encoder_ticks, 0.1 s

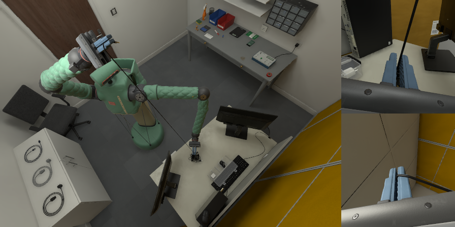R joints 150 -6 -80 53 11 -1 19, 459 441 1493, 15 84 52, 48 40 -78, 2. L joints 21 94 -87 104 92 65 -23, 487 737 176, 100 -5 -2, -5 -97 -23, 7. Torso joints 827. Camera 869 700 1815, -45 -13 -89, -8 99 -10
3759,1981,1136,2651,2174,2034,2260,2,2288,3122,1060,3227,3090,2784,1788,7,827

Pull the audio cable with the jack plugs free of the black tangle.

3763,1980,1133,2641,2173,2042,2259,0,2286,3119,1059,3223,3092,2780,1788,7,827
